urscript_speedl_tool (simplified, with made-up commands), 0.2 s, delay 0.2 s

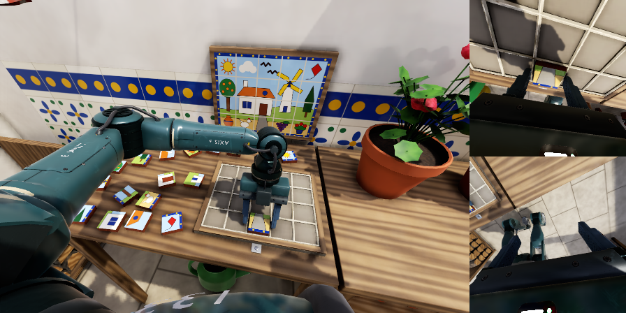R 367 213 64, 0 100 0, 93 0 -37, 110. L 64 461 278, -6 95 -31, 98 0 -18, 61. Base. Head 22 41. Camera 1294, 0 66 75, 100 0 0

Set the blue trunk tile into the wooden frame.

right: speedl(in_tool([0.000, 0.000, 0.000, 0.00, 0.00, 0.00]), a=5)
right: rq_move(0)
left: speedl(in_tool([-0.005, 0.000, -0.014, 0.00, 0.00, 0.00]), a=5)
left: rq_move(113)
set_base([0.000, 0.000, 0.00])
set_head([0.00, 0.00])
